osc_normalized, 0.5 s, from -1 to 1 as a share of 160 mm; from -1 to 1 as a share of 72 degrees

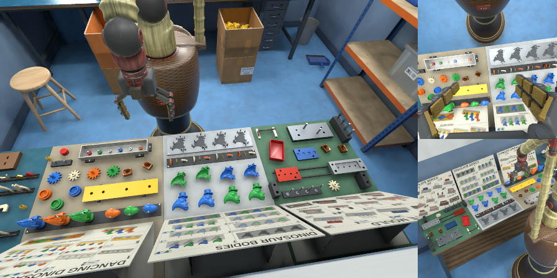R 471 6 264, 0 0 -100, 0 100 0, 132. Base. Camera 936 167 800, -56 5 -83, 6 100 2

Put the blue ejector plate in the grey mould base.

[-0.003, 0.013, 0.001, -0.002, 0.001, 0.000, -1.00, 0.369, 0.409, 0.062]
